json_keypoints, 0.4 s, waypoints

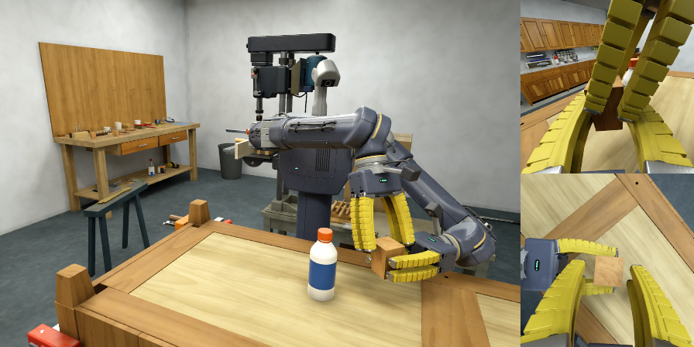R 727 276 1189, 31 26 -91, 64 -77 0, 70. L 740 272 1159, 66 -76 0, -76 -66 0, 41. Camera 1377 244 1502, -90 -33 -27, -35 94 2
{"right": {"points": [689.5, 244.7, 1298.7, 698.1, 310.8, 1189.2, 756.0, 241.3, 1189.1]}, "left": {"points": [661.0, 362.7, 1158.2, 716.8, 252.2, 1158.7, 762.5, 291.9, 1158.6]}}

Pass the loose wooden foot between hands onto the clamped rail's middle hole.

{"right": {"points": [646.7, 211.6, 1351.0, 655.3, 277.6, 1241.5, 712.9, 208.6, 1241.3]}, "left": {"points": [646.5, 370.7, 1157.0, 710.5, 266.3, 1157.5, 746.0, 299.4, 1157.4]}}
